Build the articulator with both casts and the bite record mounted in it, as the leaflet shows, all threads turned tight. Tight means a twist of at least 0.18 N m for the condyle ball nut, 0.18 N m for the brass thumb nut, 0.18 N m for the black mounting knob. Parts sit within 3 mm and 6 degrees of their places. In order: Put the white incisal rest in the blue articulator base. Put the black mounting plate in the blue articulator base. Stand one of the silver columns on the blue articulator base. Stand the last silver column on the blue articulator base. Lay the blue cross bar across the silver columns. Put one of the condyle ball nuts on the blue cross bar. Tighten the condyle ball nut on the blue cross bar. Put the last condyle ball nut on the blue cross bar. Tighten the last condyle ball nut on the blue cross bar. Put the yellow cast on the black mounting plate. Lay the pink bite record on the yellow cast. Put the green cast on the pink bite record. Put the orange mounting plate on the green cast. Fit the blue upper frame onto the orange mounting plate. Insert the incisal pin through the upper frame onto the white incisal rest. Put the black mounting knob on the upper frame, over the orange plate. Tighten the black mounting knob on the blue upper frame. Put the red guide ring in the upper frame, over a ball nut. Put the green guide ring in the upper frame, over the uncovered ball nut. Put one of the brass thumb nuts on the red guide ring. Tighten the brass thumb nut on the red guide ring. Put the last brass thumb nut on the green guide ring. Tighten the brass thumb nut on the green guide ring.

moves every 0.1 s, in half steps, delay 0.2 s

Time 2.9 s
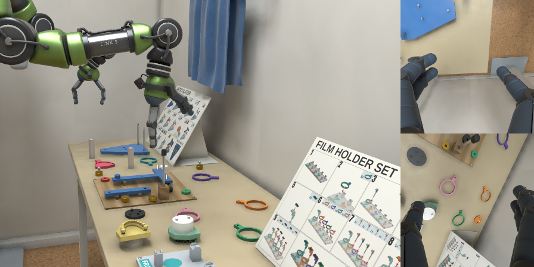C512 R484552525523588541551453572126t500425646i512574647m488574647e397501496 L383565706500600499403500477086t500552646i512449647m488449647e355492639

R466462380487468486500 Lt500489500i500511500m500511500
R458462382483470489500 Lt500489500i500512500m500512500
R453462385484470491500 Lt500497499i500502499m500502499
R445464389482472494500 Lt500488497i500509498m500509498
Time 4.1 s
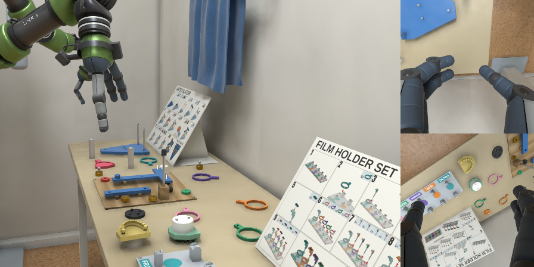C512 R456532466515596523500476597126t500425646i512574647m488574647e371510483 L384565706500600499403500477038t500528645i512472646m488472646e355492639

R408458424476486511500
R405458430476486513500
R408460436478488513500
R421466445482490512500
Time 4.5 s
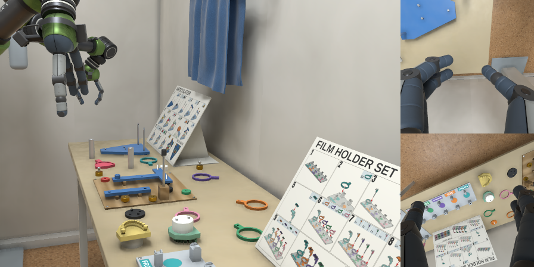C512 R440524451508599511491490599126t500425646i512574647m488574647e363511483 L384565706500600500403500477042t500531646i512471647m488471647e355491639

R442472457488492509500
R466484475493496508500
R485492487
hold
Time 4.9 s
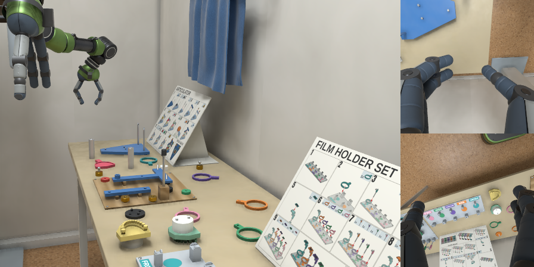C512 R427518442501600501485499599126t500425646i512574647m488574647e357511484 L384565706500600499403500477042t500531646i512471647m488471647e355491639

hold
hold
hold
hold
R498502498 L497498497
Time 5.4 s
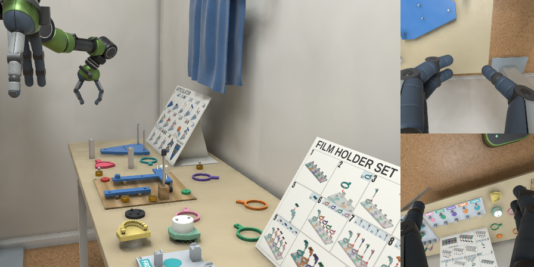C512 R426518441499600500485500599126t500425646i512574647m488574647e357511484 L384565706500600500403500477042t500531646i512471647m488471647e355491639

L497496497
hold
hold
hold
hold
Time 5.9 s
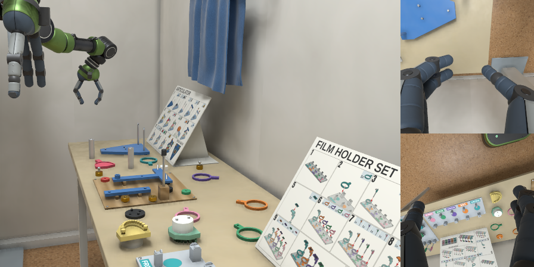C512 R426518441499600500485499599126t500425646i512574647m488574647e357511484 L384565706500600500403500477042t500531646i512471647m488471647e355492639

B505498501
B513496502
L502500498 B523493504
B531490505
B539487506
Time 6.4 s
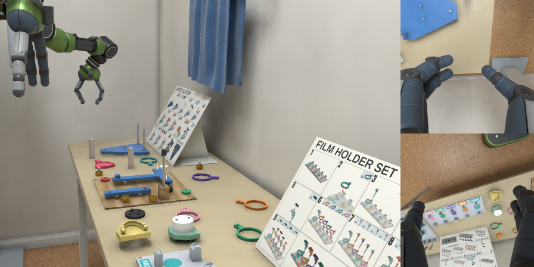C512 R429518442500600500485500599126t500425646i512574647m488574647e360511484 L385565706500600500403500477042t500531646i512471647m488471647e357492639

B545486507
B550484508
B553483508
B555483509
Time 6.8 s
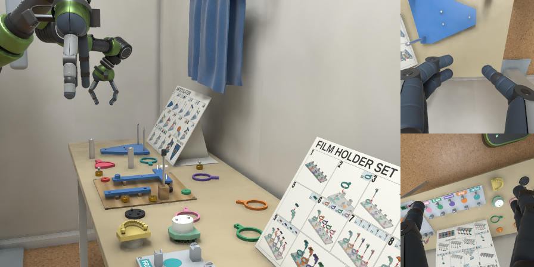C512 R451518444499600500483499598126t500425646i512574647m488574647e378511485 L402565707500600500403500475042t500531646i512471647m488471647e372492639

B555483509
B553484509
B549485508
B544486507
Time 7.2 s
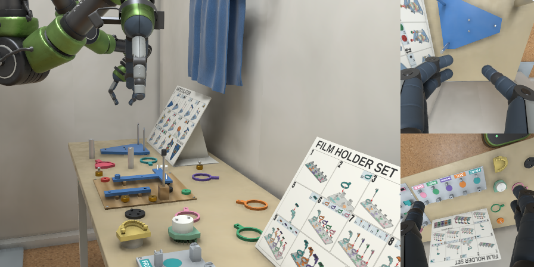C512 R478518447499600500480499598126t500425646i512574647m488574647e404511486 L422565709500600500404500472042t500531646i512471647m488471647e394492640

B538487506
R493498497 L493496497 B531490505
B523493503
B514496502
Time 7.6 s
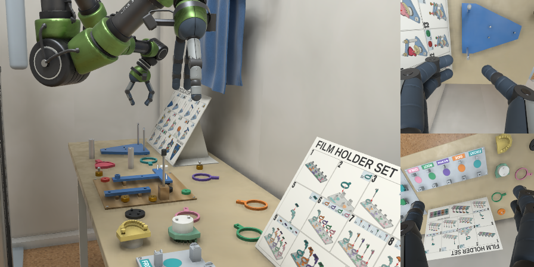C512 R500518450499600500478499598126t500425646i512574647m488574647e425511488 L438565711500600500405500470042t500531646i512471647m488471647e412492642

hold
hold
hold
hold
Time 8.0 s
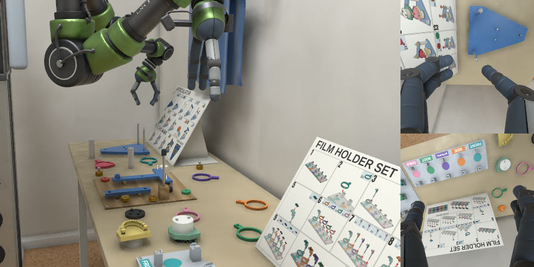C512 R505518451499600500478499597126t500425646i512574647m488574647e433511489 L442565711500600500405500470042t500531646i512471647m488471647e418492642

hold
hold
hold
hold
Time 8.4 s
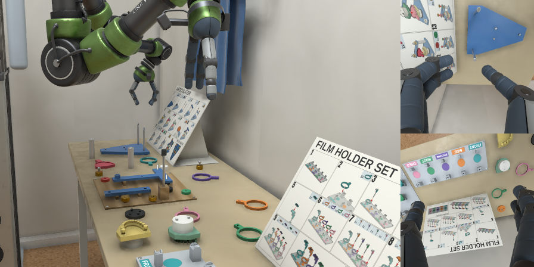C512 R504518451499600500478499597126t500425646i512574647m488574647e433511489 L442565711500600500405500470042t500531646i512471647m488471647e418492642

hold
L502506479500506500500
L512514459500514500500
L526528431500524498500
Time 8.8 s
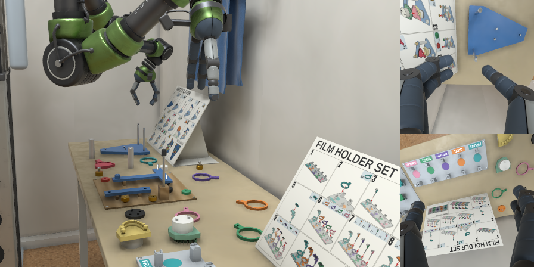C512 R505518451499600500478499597126t500425646i512574647m488574647e433511489 L442565711500600500405500470042t500531646i512471647m488471647e418492642

L534536413500530498500
L537542398500536498500
L538544392500538498500
L538544390499540496500
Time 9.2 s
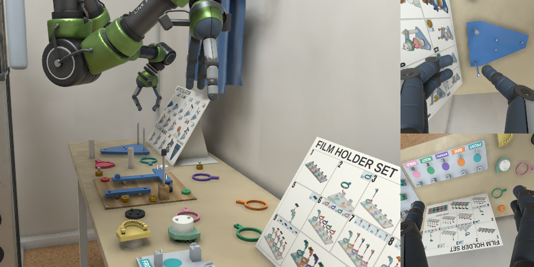C512 R505518451499600500478500597126t500425646i512574647m488574647e433511489 L447570699500600499401500484042t500531646i512471647m488471647e417497633

L538546390499542496500
L538546392497544497500
L538546392498546498500
L538546392499546496500
